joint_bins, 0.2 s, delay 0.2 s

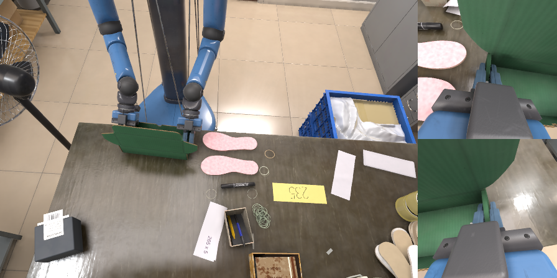R joints -24 -10 101 -30 -49 38, 515 -109 34, 76 -7 -64, -6 -100 3, 15. L joints -11 -12 104 -11 -40 13, 529 155 46, 80 -3 -60, -6 -100 -2, 12. Torso joints 659. Base. Camera 980 226 973, -47 1 -88, -6 100 5

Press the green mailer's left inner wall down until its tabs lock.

128 128 128 128 128 128 36 128 128 129 128 127 127 0 128 128 128 128
